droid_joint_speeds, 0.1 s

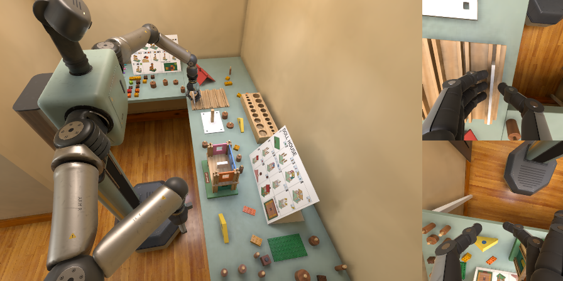R joints 98 86 -118 137 -76 -13 34, 298 -371 190, -1 0 -100, -26 97 0, 37, tips 0 -29 145, 23 102 129, 0 26 147, -23 101 131. L joints 83 67 -124 75 -50 7 102, 454 560 55, 0 -1 -100, -100 0 0, 18, tips 0 19 144, 23 -17 146, 0 -17 147, -23 -17 146. Torso joints 844. Base. Camera 363 -645 1035, 12 62 -78, 99 -17 2

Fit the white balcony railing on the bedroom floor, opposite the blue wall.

[0.00, 0.00, 0.00, 0.01, 0.00, 0.00, 0.00, 0.70, 0.000, 0.000, 0.000, 0.000, 0.000, 0.000, 0.000, 0.000, 0.000, 0.000, 0.000, 0.000, -0.12, -0.06, 0.01, -0.08, 0.10, 0.02, 0.01, 0.85, 0.000, 0.000, 0.000, 0.000, 0.000, 0.000, 0.000, 0.000, 0.000, 0.000, 0.000, 0.000, 0.000, 0.000, 0.000, 0.00]
